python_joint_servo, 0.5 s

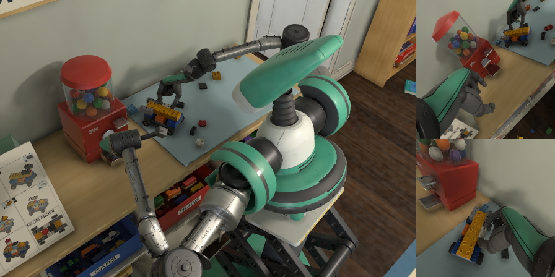R joints 115 44 -100 109 77 -45 65, 557 -4 84, -12 39 -91, 96 27 -1, 18, tips 15 24 124, 16 68 125, 7 45 63, -10 43 56, -22 42 50. L joints 111 108 -70 133 104 -73 5, 394 334 177, 0 -1 -100, -92 38 0, 29, tips 15 -16 124, 15 -77 126, 6 -44 74, -10 -40 66, -21 -40 59. Torso joints 145. Base. Camera -280 829 1140, 42 -55 -72, -75 -66 6
right.servo_j([2.006, 0.764, -1.750, 1.899, 1.338, -0.786, 1.141])
right.gripper.move(0.018)
right.move_thumb(0.015, 0.024, 0.124)
right.move_index(0.016, 0.068, 0.125)
right.move_middle(0.007, 0.045, 0.063)
right.move_ring(-0.010, 0.043, 0.056)
right.move_little(-0.022, 0.042, 0.050)
left.servo_j([1.933, 1.885, -1.219, 2.325, 1.813, -1.269, 0.092])
left.gripper.move(0.029)
left.move_thumb(0.015, -0.016, 0.124)
left.move_index(0.015, -0.077, 0.126)
left.move_middle(0.006, -0.044, 0.074)
left.move_ring(-0.010, -0.040, 0.066)
left.move_little(-0.021, -0.040, 0.059)
torso.move(0.145)
base.move(0.000, 0.000, 0.000)

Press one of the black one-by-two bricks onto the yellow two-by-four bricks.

right.servo_j([2.124, 0.803, -1.788, 1.902, 1.377, -0.931, 0.889])
right.gripper.move(0.028)
right.move_thumb(0.015, 0.018, 0.124)
right.move_index(0.016, 0.076, 0.125)
right.move_middle(0.006, 0.045, 0.070)
right.move_ring(-0.010, 0.041, 0.061)
right.move_little(-0.021, 0.041, 0.056)
